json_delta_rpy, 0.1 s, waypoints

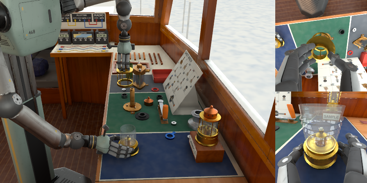R 573 -3 33, 75 61 -26, 65 -75 10, 88, tips 0 -54 145, 23 74 147, 0 52 146, -23 49 146. L 390 320 284, 0 2 -100, -32 95 2, 41, tips 0 26 144, 23 -25 146, 0 -32 147, -23 -21 144. Base. Camera 1066 -860 810, -40 80 -45, 89 45 0

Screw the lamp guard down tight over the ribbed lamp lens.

{"right": {"position": {"x": 0.9, "y": -0.5, "z": -0.5}, "rotation": {"roll": -0.2, "pitch": 0.0, "yaw": -0.1}, "grip": 0.58, "thumb": {"thumb_x": 0.0, "thumb_y": 20.7, "thumb_z": -0.9}, "index": {"index_x": 0.0, "index_y": -0.7, "index_z": 0.2}, "middle": {"middle_x": 0.0, "middle_y": -12.8, "middle_z": 0.3}, "ring": {"ring_x": 0.0, "ring_y": -17.2, "ring_z": -0.8}}, "left": {"position": {"x": 11.7, "y": -28.0, "z": 6.8}, "rotation": {"roll": -0.2, "pitch": -0.6, "yaw": 5.9}, "grip": 0.21, "thumb": {"thumb_x": 0.0, "thumb_y": -25.7, "thumb_z": -10.1}, "index": {"index_x": 0.0, "index_y": 16.9, "index_z": -5.1}, "middle": {"middle_x": 0.0, "middle_y": 25.9, "middle_z": -7.1}, "ring": {"ring_x": 0.0, "ring_y": 2.0, "ring_z": -0.6}}, "base": {"forward": -0.3, "left": 0.0, "turn_left": 0.0}}
